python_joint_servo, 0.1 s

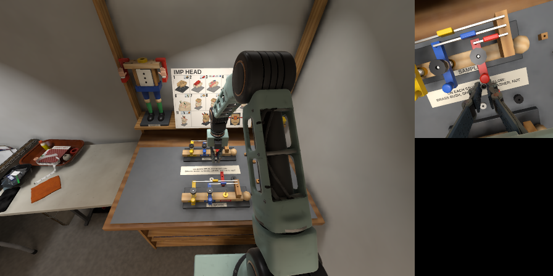R joints -5 42 4 99 -4 39 11, 537 76 936, 0 0 -100, 0 -100 0, 14. Torso joints 446. Base. Camera 3 133 1588, 73 -2 -68, -2 -100 0
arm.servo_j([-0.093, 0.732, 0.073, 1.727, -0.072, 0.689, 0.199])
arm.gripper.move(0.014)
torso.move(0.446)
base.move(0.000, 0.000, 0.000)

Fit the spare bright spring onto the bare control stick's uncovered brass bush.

arm.servo_j([-0.088, 0.653, 0.080, 1.719, -0.064, 0.781, 0.193])
arm.gripper.move(0.000)
